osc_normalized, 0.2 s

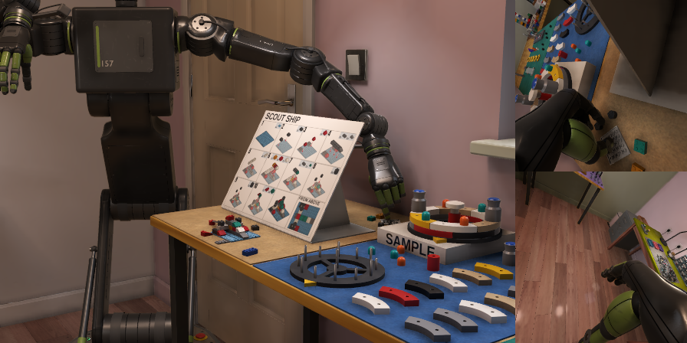R 493 -165 352, 0 0 -100, 100 0 0, 96, tips 15 -12 123, 21 106 124, 4 106 125, -13 107 122, -28 104 102. L 404 685 34, -11 25 -96, -99 9 14, 12, tips 15 -28 124, 15 -66 125, 7 -43 74, -10 -40 66, -21 -39 59. Base. Camera 1983 328 416, -98 2 -17, 3 100 -1

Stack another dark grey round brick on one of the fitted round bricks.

[0.000, 0.000, 0.000, 0.000, 0.000, 0.000, -1.00, 0.000, 0.000, 0.000, 0.000, 0.000, 0.000, 0.000, 0.000, 0.000, 0.000, 0.000, 0.000, 0.000, 0.000, 0.000, 0.061, -0.054, 0.010, -0.060, -0.101, 0.069, 0.75, 0.000, 0.000, 0.000, 0.000, 0.000, 0.000, 0.000, 0.000, 0.000, 0.000, 0.000, 0.000, 0.000, 0.000, 0.000, 0.000, 0.000, 0.000]
